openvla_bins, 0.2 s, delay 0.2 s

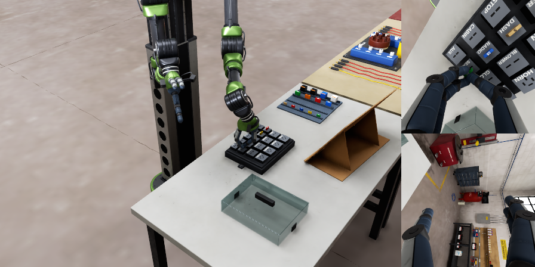R -72 -103 1361, 23 69 -69, 0 -70 -71, 126, tips 0 -75 146, 12 74 147, -12 74 147. L 183 49 1737, -13 78 62, 99 13 4, 0, tips 0 6 144, 12 -6 146, -12 -2 145. Base. Camera 1966, -4 -81 -58

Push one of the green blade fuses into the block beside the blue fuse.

128 128 128 128 128 128 255 128 128 128 128 128 128 128 128 128 128 130 130 131 126 124 0 128 128 128 128 128 128 128 128 128 128 128 128
